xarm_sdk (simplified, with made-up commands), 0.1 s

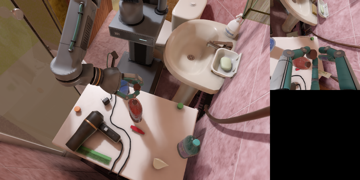R 592 225 214, -37 73 -58, 65 65 40, 29, tips 0 -24 146, 18 10 145, -20 12 147. Camera 876 327 741, -44 -18 -88, -34 94 -2
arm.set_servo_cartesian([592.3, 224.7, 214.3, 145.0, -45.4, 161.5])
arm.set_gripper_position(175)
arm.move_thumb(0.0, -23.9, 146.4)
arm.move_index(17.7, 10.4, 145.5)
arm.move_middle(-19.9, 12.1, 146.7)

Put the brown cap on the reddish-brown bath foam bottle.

arm.set_servo_cartesian([595.8, 236.1, 211.0, 144.5, -45.3, 162.7])
arm.set_gripper_position(66)
arm.move_thumb(0.0, -17.9, 144.4)
arm.move_index(13.5, 7.6, 143.6)
arm.move_middle(-13.3, 6.4, 143.8)
